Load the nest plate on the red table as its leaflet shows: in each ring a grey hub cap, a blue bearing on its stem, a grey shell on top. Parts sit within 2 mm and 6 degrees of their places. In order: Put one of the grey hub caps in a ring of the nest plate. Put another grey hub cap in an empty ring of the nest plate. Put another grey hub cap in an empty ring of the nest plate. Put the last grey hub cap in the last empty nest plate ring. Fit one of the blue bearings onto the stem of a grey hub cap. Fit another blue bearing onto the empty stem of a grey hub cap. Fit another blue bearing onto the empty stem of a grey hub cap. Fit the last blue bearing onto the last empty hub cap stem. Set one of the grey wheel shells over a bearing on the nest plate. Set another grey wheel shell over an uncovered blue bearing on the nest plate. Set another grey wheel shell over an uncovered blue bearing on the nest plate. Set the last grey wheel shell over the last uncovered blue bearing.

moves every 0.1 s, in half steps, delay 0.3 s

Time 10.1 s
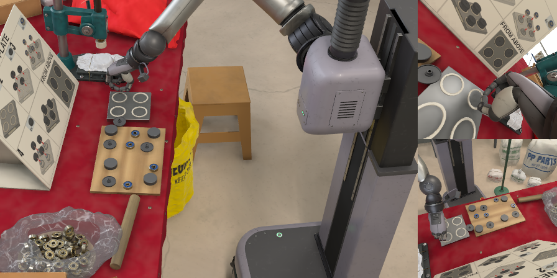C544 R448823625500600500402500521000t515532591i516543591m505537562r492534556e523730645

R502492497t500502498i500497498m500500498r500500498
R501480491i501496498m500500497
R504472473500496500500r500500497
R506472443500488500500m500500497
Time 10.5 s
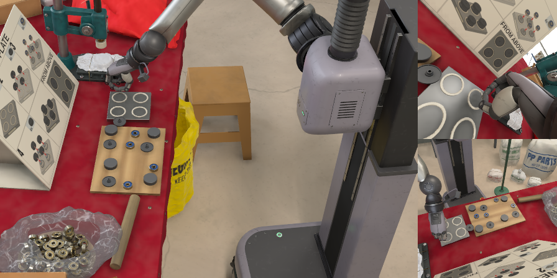C544 R448822625500600500402500521000t514533590i516543591m505537561r492534555e523730645

R510482414500480500500t500501499i500499499
R512492390500472500500t500493501i499508501m500500501r500500501
R512502390500472500500t499484501i497519501m500499503r500500502
R509516411500478500500t499482501i497522500r500500503
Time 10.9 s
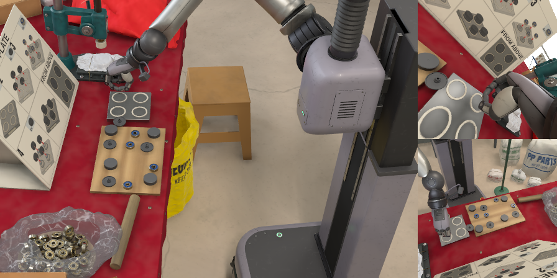C544 R449818617500600500401500516000t514533590i516542591m505537558r492534553e523727642

R509522440t499486501m500500502
R505522469t499492500m500501502
R504516488t500497499
Ri500501500
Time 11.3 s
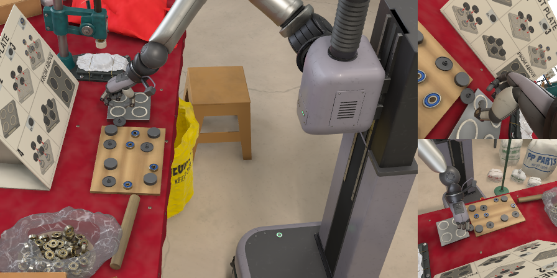C544 R450820601500600500400500502021t513516591i513563592m505536561r492534555e519727635

R501502498
hold
hold
R501512496513500499500
